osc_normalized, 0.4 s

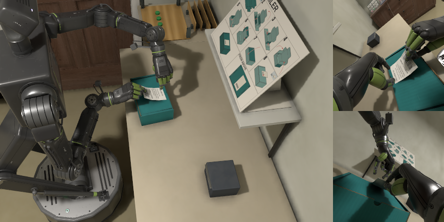R 426 -18 117, 87 -2 -50, 50 -9 86, 0, tips 16 42 123, 17 54 125, 7 45 63, -10 43 56, -22 42 51. L 507 -2 132, 0 -3 -100, -1 100 -3, 17, tips 15 -24 124, 15 -69 125, 7 -43 75, -10 -40 66, -21 -39 60. Base. Camera 227 -904 1184, 20 57 -80, 95 -30 2

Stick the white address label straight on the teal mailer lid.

[-0.022, -0.002, -0.069, 0.002, 0.001, 0.014, 1.00, 0.000, 0.000, 0.000, 0.000, 0.000, 0.000, 0.000, 0.000, 0.000, 0.000, 0.000, 0.000, 0.000, 0.000, 0.000, 0.001, -0.082, -0.215, 0.021, 0.005, -0.031, 0.64, 0.000, 0.000, 0.000, 0.000, 0.000, 0.000, 0.000, 0.000, 0.000, 0.000, 0.000, 0.000, 0.000, 0.000, 0.000, 0.000, 0.000, 0.000]
